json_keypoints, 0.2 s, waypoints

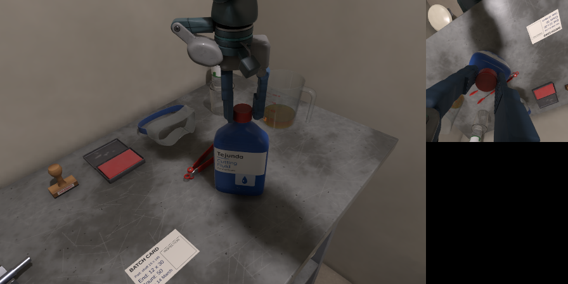R 678 -104 217, -1 0 -100, 71 71 -1, 38. Camera 357 267 548, 55 -54 -63, -72 -70 -3
{"arm": {"points": [678.9, -104.2, 336.6, 657.7, -124.9, 216.7, 698.6, -83.8, 216.4]}}

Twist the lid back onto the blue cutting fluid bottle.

{"arm": {"points": [681.7, -113.1, 322.6, 671.2, -115.3, 202.6, 691.4, -108.5, 202.6]}}
